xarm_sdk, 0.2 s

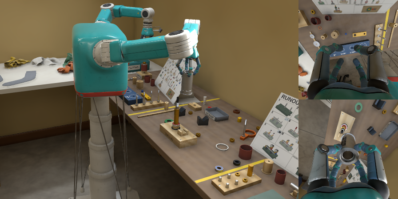R 403 -238 340, 0 1 -100, 99 -16 0, 44, tips 0 -29 123, 28 0 123, 0 28 123, -30 0 123. L 352 396 324, 0 0 -100, 73 -68 0, 40, tips 0 27 123, 27 0 123, 0 -26 123, -27 0 123. Base. Camera -115 -1561 771, 23 90 -38, 97 -23 3
right.set_servo_cartesian([403.0, -238.0, 340.1, -179.7, -0.4, 80.7])
right.set_gripper_position(294)
right.move_thumb(0.0, -28.7, 122.5)
right.move_index(27.7, 0.0, 122.5)
right.move_middle(0.0, 28.4, 122.9)
right.move_ring(-29.6, 0.0, 122.6)
left.set_servo_cartesian([351.9, 395.7, 324.0, 179.8, -0.1, 47.0])
left.set_gripper_position(269)
left.move_thumb(0.0, 26.9, 123.0)
left.move_index(26.5, 0.0, 122.9)
left.move_middle(0.0, -26.4, 123.0)
left.move_ring(-26.9, 0.0, 123.1)
base.move(0.0, 0.0, 0.0)

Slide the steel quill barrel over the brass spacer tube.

right.set_servo_cartesian([392.3, -235.0, 344.0, -179.8, -0.6, 90.7])
right.set_gripper_position(193)
right.move_thumb(0.0, -1.9, 108.8)
right.move_index(-7.5, 0.0, 101.9)
right.move_middle(-3.0, -8.6, 100.9)
right.move_ring(7.1, 0.0, 101.7)
left.set_servo_cartesian([351.4, 396.0, 324.1, 179.8, -0.1, 47.0])
left.set_gripper_position(270)
left.move_thumb(0.0, 26.8, 122.9)
left.move_index(26.4, 0.0, 122.9)
left.move_ring(-27.8, 0.0, 123.4)
base.move(-0.1, 0.0, 0.0)
